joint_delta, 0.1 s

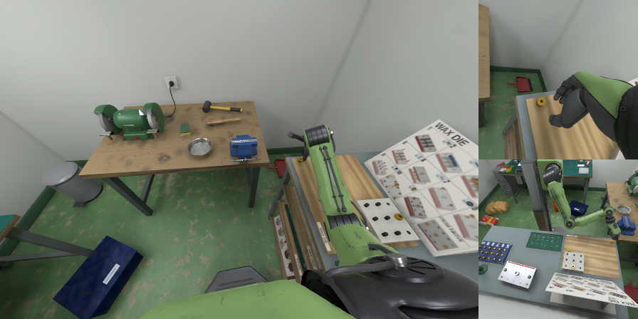R joints 23 28 99 -95 43, 552 -391 102, 0 -2 -100, 67 -74 1, 33, tips 15 23 124, 24 71 126, 7 71 125, -10 40 66. Torso joints 748. Base. Camera 126 -12 648, 63 -10 -77, -15 -99 0

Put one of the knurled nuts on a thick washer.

R528496453522489503t500498500i500502500m500502500r500500500 B500500500
